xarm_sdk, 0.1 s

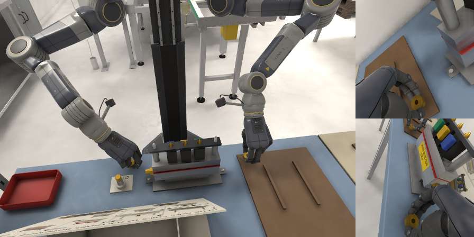R 469 -181 877, -1 0 -100, 47 88 0, 18, tips 15 30 124, 23 63 125, 6 64 125, -10 43 56, -22 41 51. L 503 210 885, -1 0 -100, -100 0 1, 19, tips 15 -30 124, 23 -64 125, 6 -63 126, -10 -43 56, -22 -42 51. Base. Camera 920 -44 1483, -72 5 -69, 11 99 -4
right.set_servo_cartesian([468.5, -181.5, 876.6, 179.9, -0.5, 152.1])
right.set_gripper_position(164)
right.move_thumb(15.1, 30.3, 124.4)
right.move_index(22.8, 63.1, 124.7)
right.move_middle(5.5, 64.4, 125.3)
right.move_ring(-10.1, 42.6, 56.2)
right.move_little(-21.7, 41.3, 50.9)
left.set_servo_cartesian([502.6, 210.2, 885.0, 179.5, -0.1, -89.7])
left.set_gripper_position(166)
left.move_thumb(15.3, -29.7, 124.0)
left.move_index(23.3, -64.0, 124.8)
left.move_middle(6.1, -63.0, 125.7)
left.move_ring(-10.3, -42.8, 56.1)
left.move_little(-22.0, -41.7, 50.8)
base.move(0.0, 0.0, 0.0)

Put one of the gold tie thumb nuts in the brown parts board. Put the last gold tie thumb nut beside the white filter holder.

right.set_servo_cartesian([468.5, -181.7, 868.0, 179.9, -0.3, 152.2])
right.set_gripper_position(37)
right.move_thumb(15.1, 36.3, 122.4)
right.move_index(22.8, 60.1, 123.8)
right.move_middle(5.5, 61.5, 124.3)
right.move_ring(-10.3, 42.9, 56.1)
right.move_little(-21.1, 40.9, 51.4)
left.set_servo_cartesian([502.7, 210.1, 876.4, 179.9, 0.0, -89.8])
left.set_gripper_position(38)
left.move_thumb(15.3, -35.8, 123.0)
left.move_index(23.3, -61.0, 124.8)
left.move_middle(6.1, -60.0, 124.7)
left.move_ring(-10.7, -42.4, 55.7)
left.move_little(-21.4, -41.3, 51.0)
base.move(0.0, 0.1, 0.0)
